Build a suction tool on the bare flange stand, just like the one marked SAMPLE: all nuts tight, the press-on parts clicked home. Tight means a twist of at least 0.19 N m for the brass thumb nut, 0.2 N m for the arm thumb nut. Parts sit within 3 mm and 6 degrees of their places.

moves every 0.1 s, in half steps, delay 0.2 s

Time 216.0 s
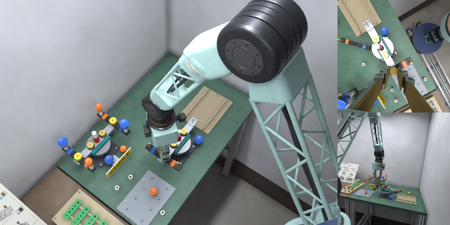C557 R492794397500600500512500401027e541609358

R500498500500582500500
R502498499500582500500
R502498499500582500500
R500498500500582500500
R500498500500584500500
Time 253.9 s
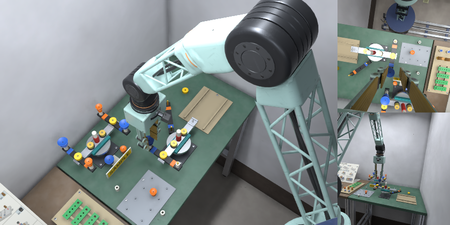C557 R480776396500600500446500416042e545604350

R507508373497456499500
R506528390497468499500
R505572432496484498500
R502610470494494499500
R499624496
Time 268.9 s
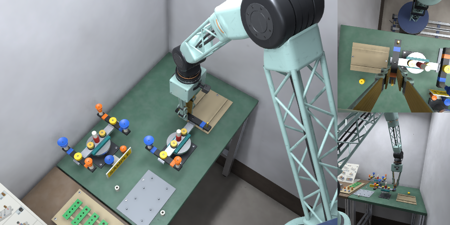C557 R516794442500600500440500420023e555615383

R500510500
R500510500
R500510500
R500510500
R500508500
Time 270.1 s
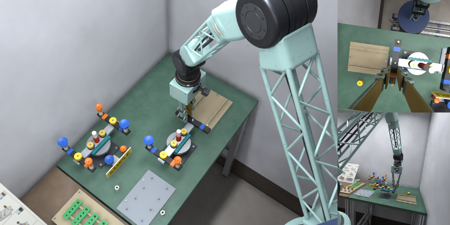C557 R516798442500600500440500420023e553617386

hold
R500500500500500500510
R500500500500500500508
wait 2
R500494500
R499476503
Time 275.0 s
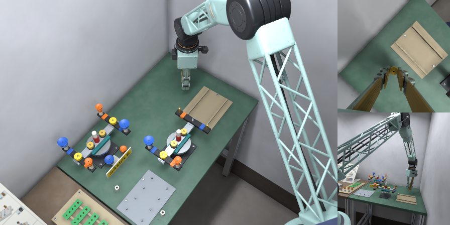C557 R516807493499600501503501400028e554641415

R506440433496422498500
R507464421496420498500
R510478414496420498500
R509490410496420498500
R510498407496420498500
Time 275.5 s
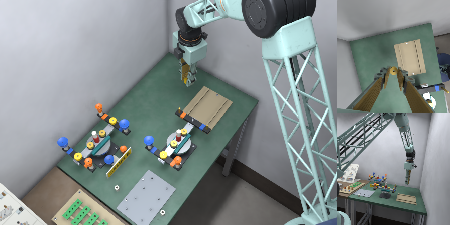C557 R518787479499600502560502420028e559624399

R509502410496420498500
R509502410497422499500
R509504405496426501500
R510508404494436499500
R509516420496458498500
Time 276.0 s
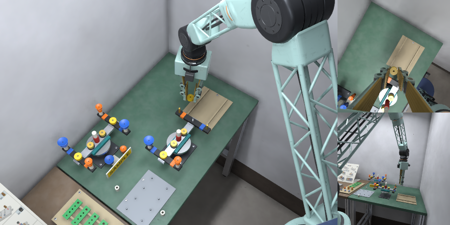C557 R520786455500600502598501481028e561614385

R506522441496482498500
R503518469496494501500
R501510487
hold
R500502500
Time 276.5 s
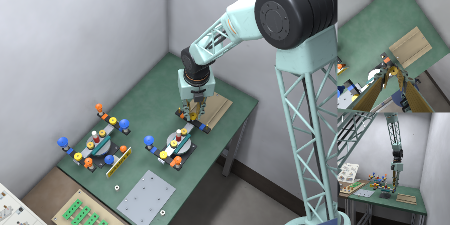C557 R522790437500600501599500515028e560610378

hold
hold
R500508500
R500516500
R500520500
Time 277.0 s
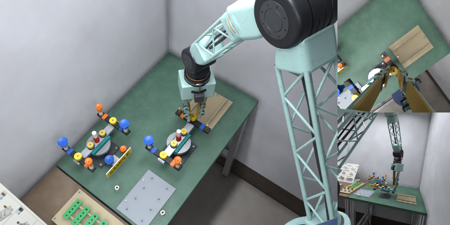C557 R522791436499600499599501515028e560610379

R500518500
R500510500
R500504500
hold
hold
R500504500499536498500
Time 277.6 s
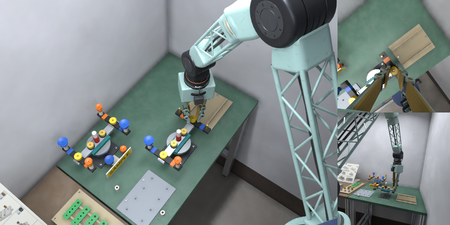C557 R522794437499600500599501515027e559612381

R500504500499570498500
R500504500500584500500
R500504500500584500500
R500504500499584498500
R500504500500586500500
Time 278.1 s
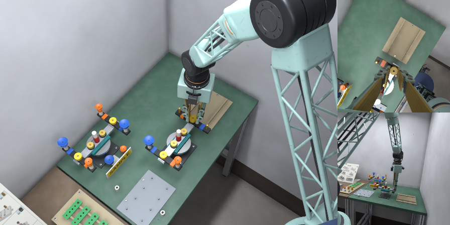C557 R522794437500600500595500467027e559612381

R500504500499586498500
R502504499499586498500
R502502499499584498500
R502502499499586498500
R502502499499586498500
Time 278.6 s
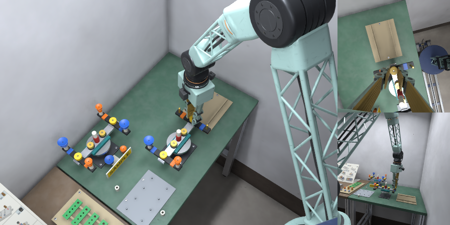C557 R522794437500600500544500410027e559612381

R502502499499584498500
R502502499499584498500
R502502499499586498500
R502502499499586498500
R502502499499586498500
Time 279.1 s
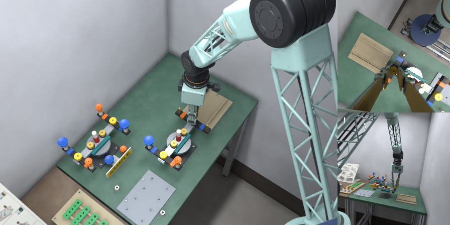C557 R522794437500600500469500405027e559612381

R502502499499584498500
R501502497499584498500
R501502497499586498500
R501502497497586499500
R501502497497584499500
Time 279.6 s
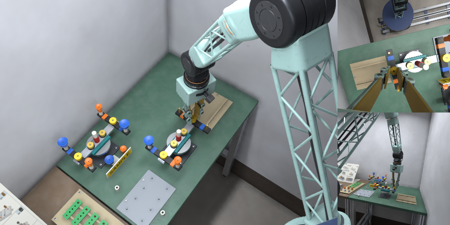C557 R522794437500600500408500462027e559612381

R501502497499584498500
R501502497499586498500
R501502497497586499500
R501502497498586501500
R501502497499584498500
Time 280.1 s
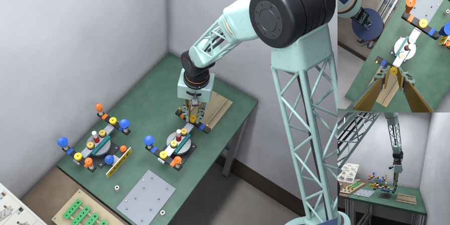C557 R522794437500600500407500538027e559612381

R499502498499584498500
R499502498498586501500
R499502498498586501500
R499502498500586500500
R499502498500584500500
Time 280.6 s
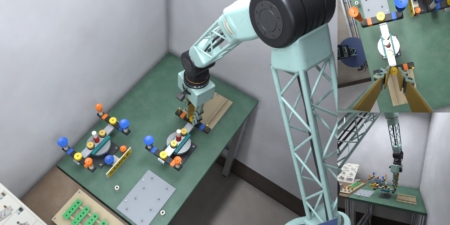C557 R522794437500600500454500589027e559612381

R499502498498584501500
R499502498500586500500
R499502498500586500500
R499502498498584501500
R499502498500564500500
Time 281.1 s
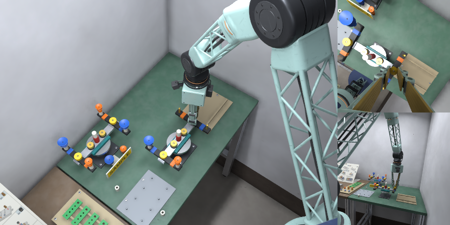C557 R522794437500600500529500596027e558612381

R499502498500540500510
R500502500498520501509
hold
hold
R499498498500498500500
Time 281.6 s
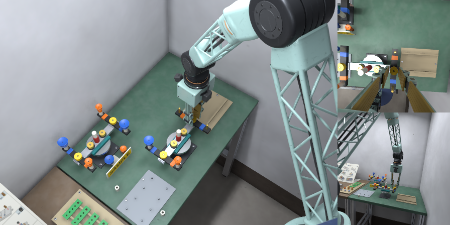C557 R522794437500600499566501575036e559612382

R498498501500488500500
R498496501500472500500
R501498502500448500500
R500498500501428502500
R500500500501418502500
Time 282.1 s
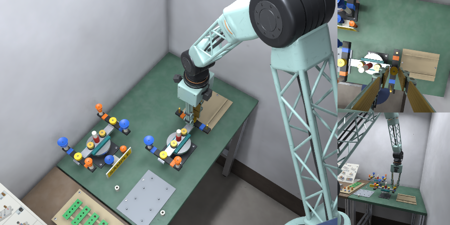C557 R522794437500600499554501584036e559612381

R500500500500416500500
R500500500500414500500
R500500500500414500500
R500500500500416500500
R498500501500416500500
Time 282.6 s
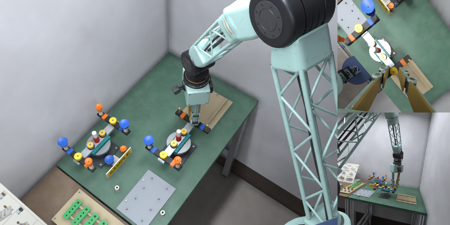C557 R522794437500600499473501596036e559612381

R500500500500416500500
R500500500500416500500
R500500500500416500500
R500500500498416501500
R500500500499416503500
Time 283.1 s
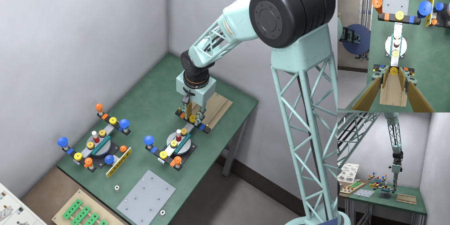C557 R522794437500600499413501549036e558612381

R500500500501416502500
R500500500500416500500
R500500500500416500500
R501502502500416500500
R502500499500416500500
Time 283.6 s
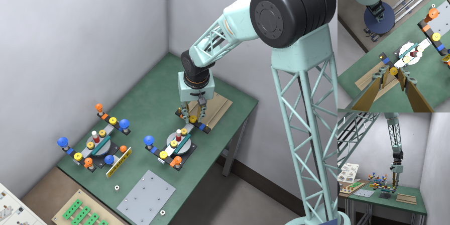C557 R522794437500600499402500481036e559612381

R500500500500416500500
R498500501500416500500
R500498500500416500500
R500500500501416502500
R500500500501416502500
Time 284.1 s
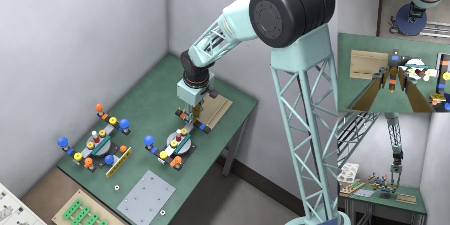C557 R522794437500600499444500417036e558612381

R500500500500416500500
R500500500500416500500
R500500500500416500500
R500500500500416500500
R499500498500416500500
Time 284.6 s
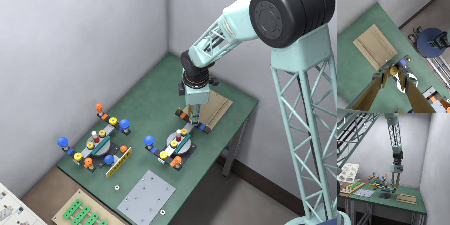C557 R522794437500600500526500403036e559612381

R500500500500416500500
R500500500500416500500
R500500500498416501500
R500500500498416501500
R501500502501416502500
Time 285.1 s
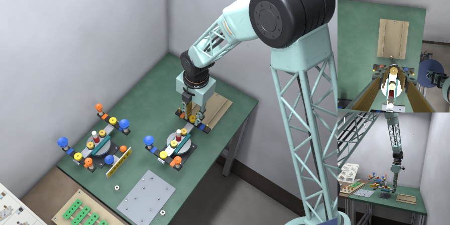C557 R522794437500600500582499443036e558612381

R500500500501422502500
R500500500500446500500
R500500500500470500500
R500500500500488500500
hold
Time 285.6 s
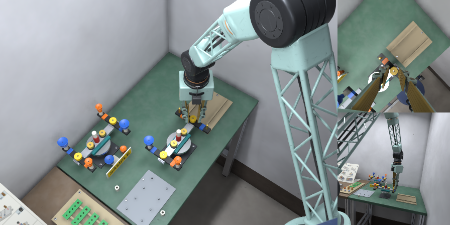C557 R522794437500600499600500506036e559612381

hold
R500500500500500500486
R500500500500500500500
hold
hold
hold
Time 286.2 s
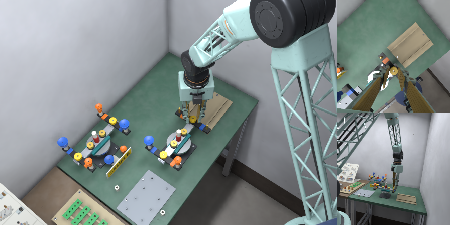C557 R522794437500600499600500507028e559612381

R500500500500500500494
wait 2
R500500500500534500500
R500500500500568500500
R500500500500584500500
R500500500500584500500
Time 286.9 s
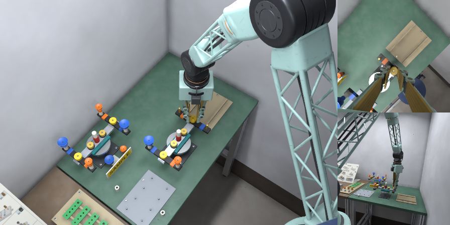C557 R522794437500600500600500490027e559612381

R500500500500582500500
R500500500499582498500
R500500500499582498500
R500500500500582500500
R500500500500582500500
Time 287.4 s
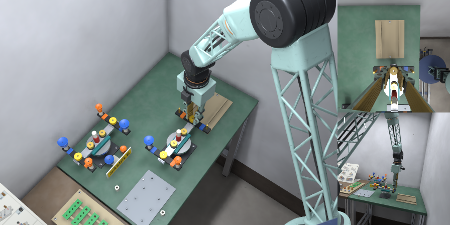C557 R522794437500600500559500419027e559612381

R500500500499582498500
R500500500499584498500
R500500500500584500500
R500500500500582500500
R500500500500582500500
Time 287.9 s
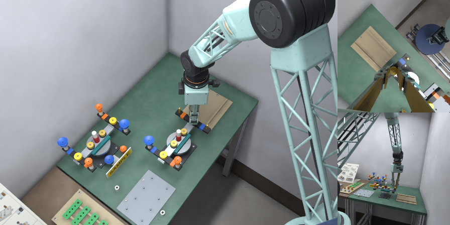C557 R522794437500600500486500401027e559612381

R500500500500582500500
R500500500500582500500
R500500500499582498500
R500500500500584500500
R500500500500584500500
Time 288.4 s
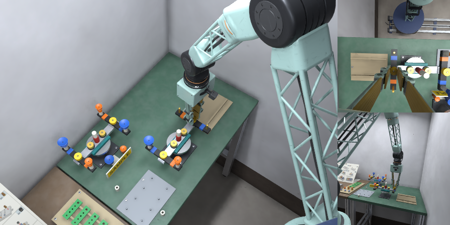C557 R522794437500600500421500438027e559612381

R500500500500582500500
R500500500499582498500
R500500500500584500500
R500500500500584500500
R500500500499582498500
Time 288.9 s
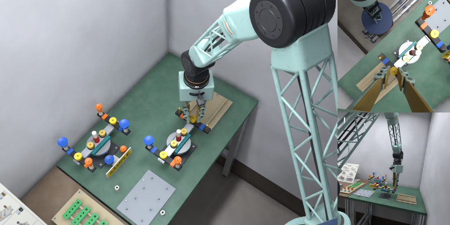C557 R522794437500600500401500511027e559612381

R500498500499582498500
R500498500500582500500
R500498500500582500500
R500498500500582500500
R500498500500584500500
